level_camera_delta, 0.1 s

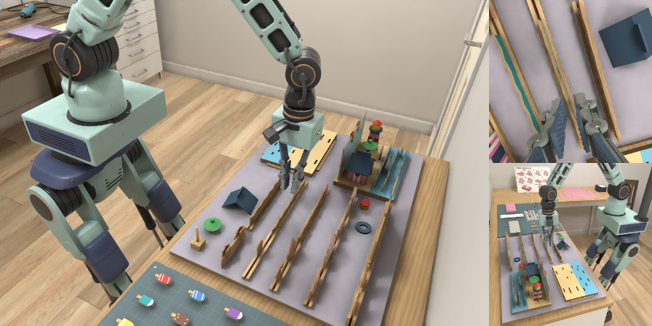R 111 572 688, -1 100 0, -86 -1 51, 14. Base. Camera 662, 0 60 80, 100 -1 0

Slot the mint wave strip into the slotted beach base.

R503517490500495499500 B500500500
